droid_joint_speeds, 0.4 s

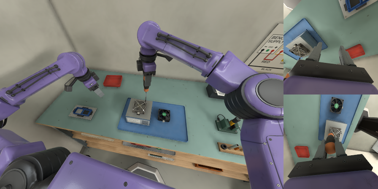R joints 115 -6 83 59 -26 -116 -13, 497 103 298, 0 0 -100, -89 -45 0, 29. L joints 116 90 76 121 -50 -106 31, 430 366 213, 17 -12 -98, 57 82 0, 56. Torso joints 736. Base. Head 16 50. Camera 124 22 647, 62 18 -77, 28 -96 0

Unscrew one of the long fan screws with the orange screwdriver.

[0.32, -0.10, -0.51, -0.03, 0.42, 0.32, 1.87, 0.80, 0.00, 0.00, 0.00, 0.00, 0.01, -0.01, 0.00, 0.40, -0.002, 0.000, 0.000, 0.000, 0.00, 0.00]
